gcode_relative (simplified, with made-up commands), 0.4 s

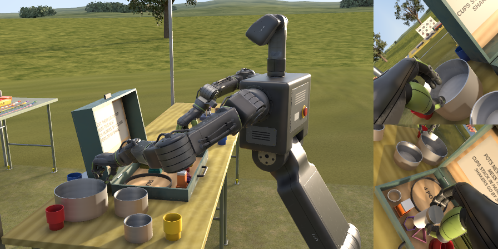R 407 -15 206, 0 -1 -100, 66 75 -1, 31, tips 15 23 124, 24 69 126, 6 69 125, -11 43 56, -22 41 51. L 528 375 150, 41 1 -91, -91 -2 -41, 23, tips 15 -28 125, 23 -66 125, 6 -66 125, -10 -41 65, -21 -39 59. Base. Camera -430 1301 668, 52 -82 -24, -85 -53 -2

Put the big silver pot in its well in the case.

T1 G91 G1 X-16.2 Y83.3 Z-27.6 A0.5 B-0.1 C12.1 S17.4
T1 M100 (thumb) -0.9 -5.3 1.0
T1 M100 (index) -0.1 3.1 0.3
T1 M100 (middle) 0.0 2.1 0.1
T1 M100 (ring) 0.2 -1.2 3.3
T1 M100 (little) 0.5 -1.0 2.0
T2 G91 G1 X7.9 Y4.7 Z-28.7 A0.0 B-1.2 C3.3 S22.7
